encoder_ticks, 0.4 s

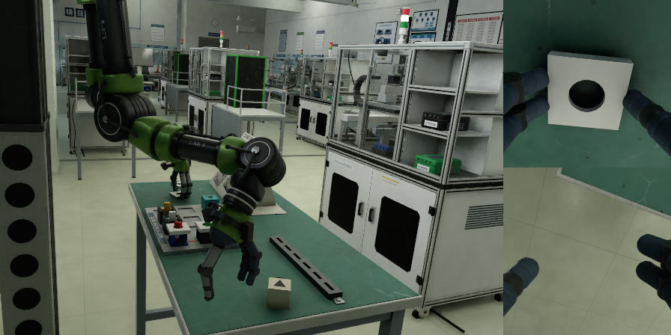R joints 50 1 88 -39 -99 -78, 267 -549 128, 0 0 -100, 91 42 0, 76, tips 0 -47 145, 12 46 147, -12 46 147. L joints 12 -4 74 -40 -77 -74, 377 350 15, 0 -1 -100, -26 96 -1, 55, tips 0 36 145, 12 -36 147, -12 -36 147. Torso joints 836. Base. Camera 16 -1213 530, 38 89 -24, 93 -37 7
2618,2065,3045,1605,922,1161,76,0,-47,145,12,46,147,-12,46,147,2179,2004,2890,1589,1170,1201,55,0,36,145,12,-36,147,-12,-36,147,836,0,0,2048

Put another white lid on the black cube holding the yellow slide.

2618,2065,3045,1605,923,1161,76,0,-47,145,12,46,147,-12,47,147,2084,1912,3121,1607,1027,1154,41,0,27,144,12,-27,146,-12,-27,146,836,0,0,2048
